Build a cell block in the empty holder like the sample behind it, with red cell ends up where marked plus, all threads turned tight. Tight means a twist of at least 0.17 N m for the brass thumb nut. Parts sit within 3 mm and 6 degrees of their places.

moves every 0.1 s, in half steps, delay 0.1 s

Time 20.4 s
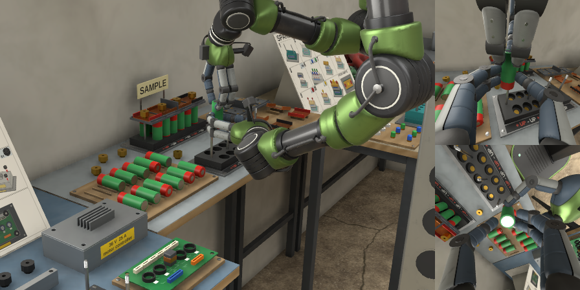C521 R502604596500600500550501414031t500476645i512523647m488523647e591566609 L504615594440501580580500560021t500520644i512483646m488483646e573562492

Rt500505500i500495500m500495500
Rt500505500i500495500m500495500
Rt500499500i500498500m500495500
Rt500503499i500498499m500498499
Rt500508497i500494498m500495498
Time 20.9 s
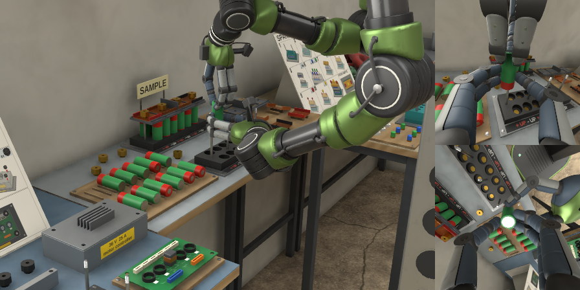C521 R502604597500600500550500414020t500481646i512518647m488517647e591566609 L504615594440501580580500560021t500520644i512483646m488483646e573562492

Rt500513495i500492497m500493497
Rt500510497i500493498m500494498
Rm500493498
Ri500492497
hold
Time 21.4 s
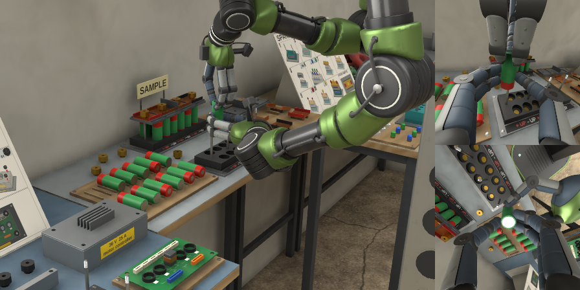C521 R502604597500600500550500414018t500482645i512517647m488516647e591566609 L504615594440501580580500560021t500520644i512483646m488483646e573562492

hold
Lt500492498i500507498m500507498
Lt500497499i500503499m500502499
Lt500501500i500499500m500499500
Lt500502500i500498500m500498500
Lt500503500i500497500m500497500
